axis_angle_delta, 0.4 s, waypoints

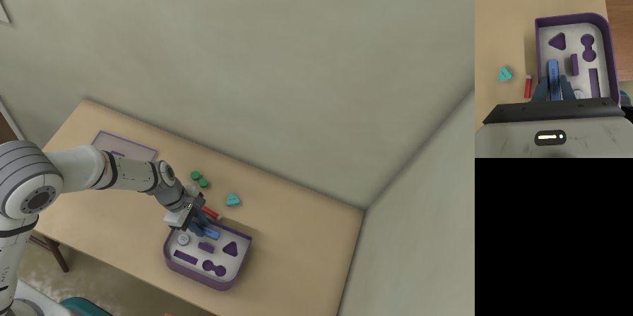R 509 -256 75, 5 -54 -84, -100 -10 0, 26. Base. Camera 138 -457 1140, 49 18 -85, 47 -88 9

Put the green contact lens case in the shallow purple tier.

position: 2.6 1.8 5.6; rotation: -1.00 0.00 -0.02 0.8
